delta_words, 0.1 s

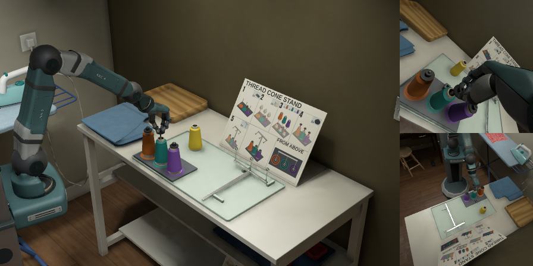R -166 1097 1914, 4 100 3, 78 -5 62, 6, tips 15 34 124, 24 58 126, 6 52 124. Base. Camera 1274, -1 50 86, 100 1 0

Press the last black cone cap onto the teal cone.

R left 4 down 3 away 6 tipaway 0 close 6t503514495i498490497m500500500
